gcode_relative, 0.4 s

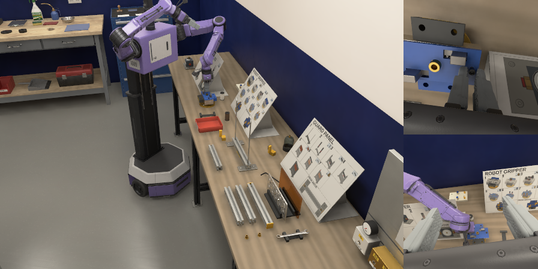R 389 48 560, 47 67 -57, 82 -57 0, 94. L 377 168 86, 0 0 -100, -74 67 0, 14. Base. Camera 1741 -1558 1138, -53 65 -54, 78 63 -2

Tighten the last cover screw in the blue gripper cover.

T2 G91 G1 X-8.7 Y-0.6 Z0.1 A-0.2 B-0.3 C51.3 S13.7
